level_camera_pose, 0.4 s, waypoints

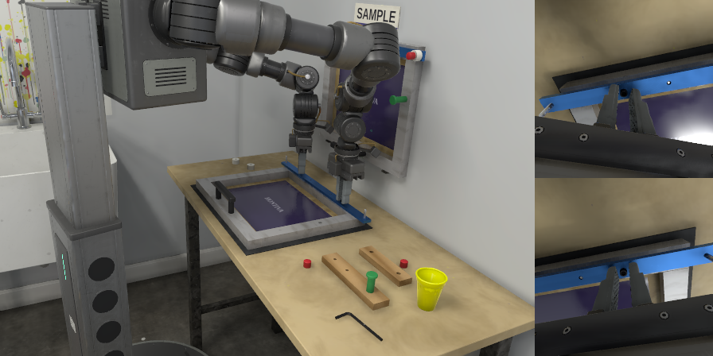R 229 554 1238, 0 100 0, 45 0 -89, 16. L 126 552 1455, 0 100 0, 0 0 -100, 16. Base. Camera 602, 1 37 93, 100 -3 0
R557639560500600500545500411016 L532638614500600500500500400016 B500500500

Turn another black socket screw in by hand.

R557639560500600500587500450016 L531638614500600500555500416016
